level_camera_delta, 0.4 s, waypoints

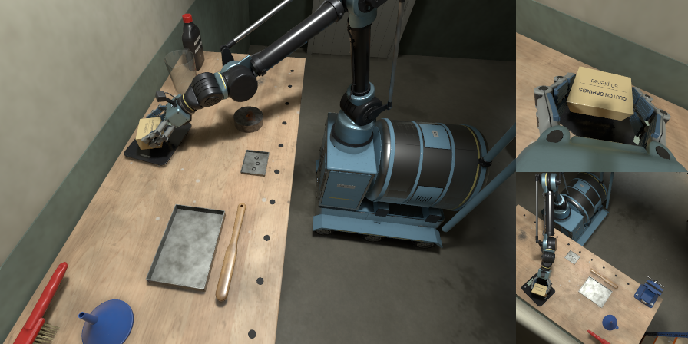R -372 646 686, -83 55 -10, -11 1 99, 99. Camera 735, -2 79 61, 100 2 0

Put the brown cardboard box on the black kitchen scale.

R501525534500494500498
